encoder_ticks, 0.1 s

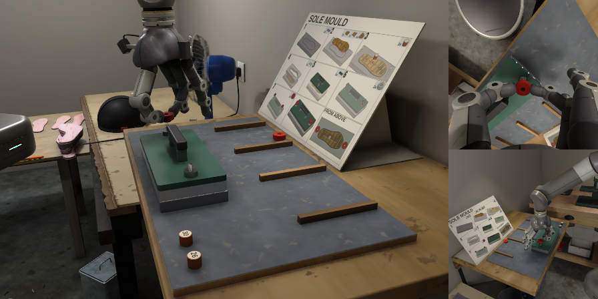R joints -7 10 23 116 -22 64 -61, 452 207 95, 0 0 -100, 24 97 0, 23, tips 0 -25 158, 30 95 177, 0 22 159, -30 95 176. Torso joints 688. Base. Camera 821 -501 332, -31 88 -36, 95 32 -3
1971,2161,2308,3373,1799,2774,1349,23,0,-25,158,30,95,177,0,22,159,-30,95,176,688,0,0,2048

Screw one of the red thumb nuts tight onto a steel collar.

1971,2163,2308,3374,1799,2772,1350,8,0,-18,155,30,95,177,0,10,155,-30,95,176,688,0,0,2048
